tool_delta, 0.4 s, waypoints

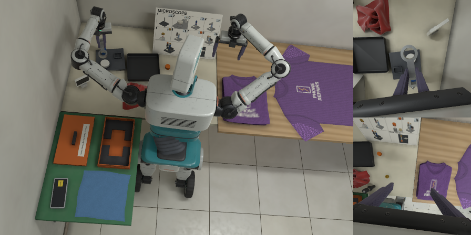R 420 1427 1163, 0 100 0, 100 0 -8, 128. L -280 1614 1331, 0 100 0, -98 0 -19, 21. Base. Camera 1789, 9 88 47, 99 -10 0

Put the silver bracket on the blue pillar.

R500500500500500500500 L460495498500499504479 B500500500
